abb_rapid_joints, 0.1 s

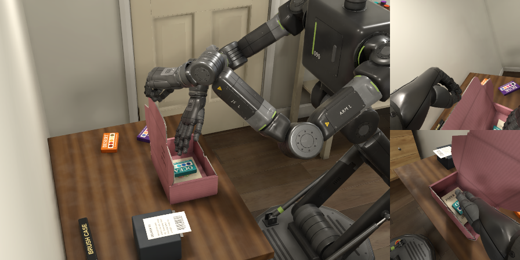R joints 45 26 -47 99 57 -80 33, 449 -39 860, -38 24 -89, 86 44 -25, 29, tips 54 104 74, 27 143 97, 5 153 102, -17 145 98, -40 123 85. L joints 64 13 -33 82 54 -70 4, 615 5 1071, 16 -34 -93, -74 58 -34, 0, tips 15 -40 125, 23 -51 126, 7 -50 126, -10 -40 66, -21 -40 59. Torso joints 299. Base. Camera 896 1161 1772, -26 -78 -57, -95 32 0
T_ROB_R: MoveAbsJ [45.2,26.2,-47.2,98.9,57.3,-79.8,33.3], vmax, fine, tool0;
T_ROB_R: g_MoveTo 28.9;
T_ROB_R: Set_thumb [54.2,104.3,74.0];
T_ROB_R: Set_index [26.6,143.1,97.0];
T_ROB_R: Set_middle [4.5,153.4,102.2];
T_ROB_R: Set_ring [-17.4,144.5,97.7];
T_ROB_R: Set_little [-39.6,122.8,85.2];
T_ROB_L: MoveAbsJ [63.7,13.0,-32.9,82.2,53.6,-70.5,3.7], vmax, fine, tool0;
T_ROB_L: g_MoveTo 0.0;
T_ROB_L: Set_thumb [15.5,-39.7,124.8];
T_ROB_L: Set_index [23.4,-51.0,125.7];
T_ROB_L: Set_middle [6.7,-50.4,125.8];
T_ROB_L: Set_ring [-9.8,-40.4,65.7];
T_ROB_L: Set_little [-21.2,-39.6,59.3];
Set_torso [299.3];
Set_base [0.0,0.0,0.0];

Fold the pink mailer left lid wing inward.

T_ROB_R: g_MoveTo 29.2;
T_ROB_R: Set_thumb [55.3,103.8,74.1];
T_ROB_R: Set_index [26.3,143.6,97.1];
T_ROB_R: Set_middle [4.5,153.4,102.4];
T_ROB_R: Set_ring [-17.4,144.1,98.4];
T_ROB_R: Set_little [-39.7,122.5,85.7];
T_ROB_L: g_MoveTo 0.6;
T_ROB_L: Set_thumb [15.5,-49.9,120.8];
T_ROB_L: Set_index [22.4,-46.0,123.7];
T_ROB_L: Set_middle [5.7,-45.5,122.8];
T_ROB_L: Set_ring [-9.8,-40.4,62.7];
T_ROB_L: Set_little [-21.2,-39.6,57.3];
